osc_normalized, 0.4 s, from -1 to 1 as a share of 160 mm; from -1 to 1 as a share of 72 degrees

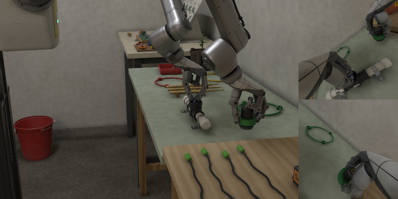R 681 -275 71, 0 0 -100, 100 3 0, 47, tips 13 19 134, 27 82 135, 7 82 135, -11 47 60. L 583 -62 85, 0 0 -100, -100 2 0, 8, tips 17 -39 134, 26 -64 135, 7 -62 135, -11 -47 60. Camera 150 -1342 500, 20 93 -30, 98 -21 -2

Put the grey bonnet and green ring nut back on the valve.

[0.000, 0.000, 0.000, 0.000, 0.000, 0.000, 0.37, 0.000, 0.000, 0.000, 0.000, 0.000, 0.000, 0.000, 0.000, 0.000, 0.000, 0.000, 0.000, 0.000, 0.000, 0.000, 0.000, 0.000, 0.000, 0.80, -0.007, 0.059, 0.014, 0.012, -0.044, 0.012, 0.000, -0.025, 0.006, 0.000, 0.000, 0.000]
